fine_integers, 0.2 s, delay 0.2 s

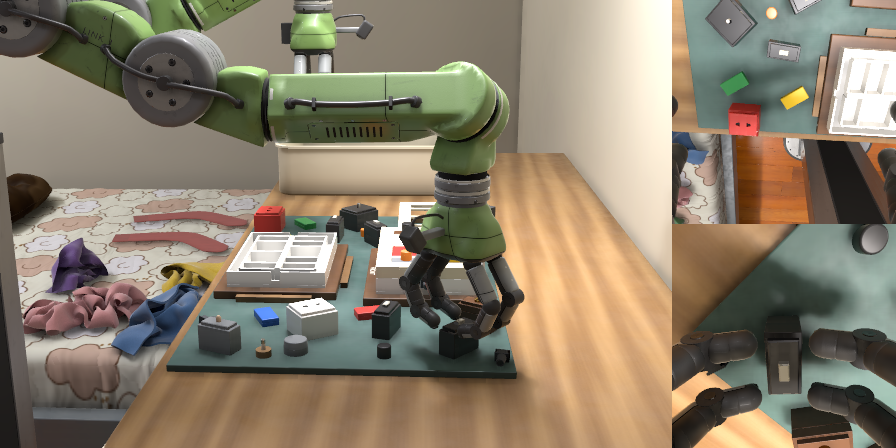R 583 -214 36, 0 0 -100, -73 69 0, 28, tips 18 -22 131, 18 22 131, -18 22 131, -18 -22 131. L 394 236 217, 0 0 -100, 0 -100 0, 126, tips 18 74 147, 18 -74 147, -18 -74 147, -18 74 147. Base. Camera 495 -1186 430, -5 96 -27, 100 5 -2
58254,-21361,3568,12417,-28839,-4,2783,1842,-2192,13080,1842,2191,13051,-1842,2191,13051,-1842,-2190,13052,39435,23613,21749,-31404,12,6,12610,1842,7400,14657,1842,-7407,14654,-1842,-7407,14654,-1842,7407,14654,0,0,0

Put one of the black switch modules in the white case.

58224,-21355,3394,12415,-28888,41,2153,1842,-1692,13080,1842,1691,13051,-1842,1691,13051,-1842,-1690,13052,39398,23623,21755,-31407,12,-4,12610,1842,7400,14658,1842,-7407,14654,-1842,-7407,14654,-1842,7407,14654,-12,0,0
